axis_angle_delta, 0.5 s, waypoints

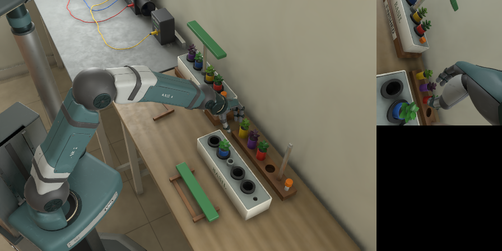R 318 573 187, 33 2 -95, 2 100 3, 45, tips 15 17 125, 21 77 126, 4 77 126. Base. Camera 661 -203 1154, -37 54 -76, 82 57 0

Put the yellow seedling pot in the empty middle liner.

position: 0.1 9.5 -3.8; rotation: -0.08 -0.50 0.86 10.5; gripper: 4.9; thumb: 0.0 -0.2 0.0; index: 0.0 0.1 0.0; middle: 0.0 0.2 0.0
base: 0.0 0.0 0.0
